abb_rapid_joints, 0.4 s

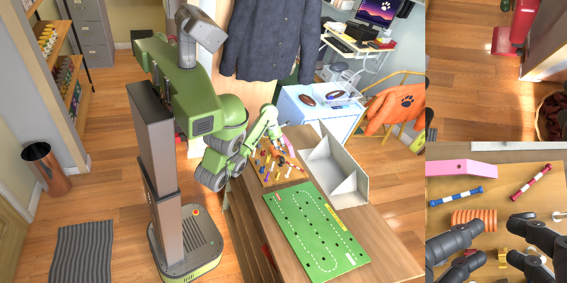R joints -25 -20 72 65 124 120 -96, 533 -58 157, 41 -10 -91, -25 -97 0, 21, tips 18 -18 147, 18 18 147, -18 18 146, -18 -18 146. L joints 84 -14 85 67 128 140 -147, 139 679 314, 8 49 -87, 99 -17 0, 126, tips 18 74 147, 18 -74 147, -18 -74 147, -18 74 147. Torso joints 745. Base. Camera -280 -704 1093, 38 61 -70, 88 -47 6
T_ROB_R: MoveAbsJ [-25.1,-19.8,72.0,64.9,123.7,119.9,-95.9], vmax, fine, tool0;
T_ROB_R: g_MoveTo 20.5;
T_ROB_R: Set_thumb [18.4,-18.5,146.9];
T_ROB_R: Set_index [18.4,18.1,146.6];
T_ROB_R: Set_middle [-18.4,17.9,146.3];
T_ROB_R: Set_ring [-18.4,-17.9,146.3];
T_ROB_L: MoveAbsJ [84.3,-14.1,85.4,67.3,128.4,139.7,-146.7], vmax, fine, tool0;
T_ROB_L: g_MoveTo 126.1;
T_ROB_L: Set_thumb [18.4,74.0,146.6];
T_ROB_L: Set_index [18.4,-74.1,146.5];
T_ROB_L: Set_middle [-18.4,-74.1,146.5];
T_ROB_L: Set_ring [-18.4,74.1,146.5];
Set_torso [745.1];
Set_base [0.0,0.0,0.0];

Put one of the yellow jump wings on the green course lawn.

T_ROB_R: MoveAbsJ [-26.0,-23.9,65.8,69.5,128.2,111.6,-90.4], vmax, fine, tool0;
T_ROB_R: g_MoveTo 20.8;
T_ROB_R: Set_thumb [18.4,-18.0,146.7];
T_ROB_R: Set_index [18.4,18.4,146.7];
T_ROB_R: Set_middle [-18.4,18.2,146.4];
T_ROB_R: Set_ring [-18.4,-18.2,146.4];
T_ROB_L: MoveAbsJ [84.2,-14.0,85.2,67.2,128.5,139.6,-146.6], vmax, fine, tool0;
